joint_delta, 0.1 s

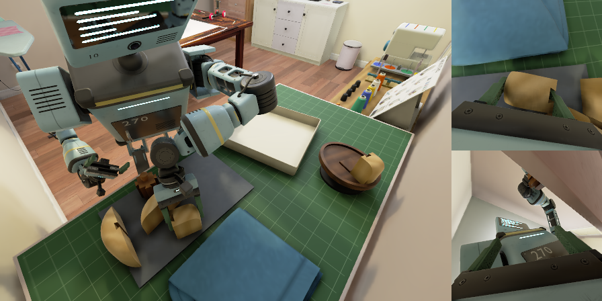R joints -22 22 -5 122 -16 77 -32, 187 -183 834, 44 57 69, 4 75 -66, 110. L joints 135 14 -105 104 -110 76 94, 542 3 859, 46 -1 -89, -1 -100 0, 79. Torso joints 318. Base. Camera 841 -10 1416, -64 30 -71, 43 90 -1

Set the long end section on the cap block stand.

R500500500500500501500500 L508502507501510506495490
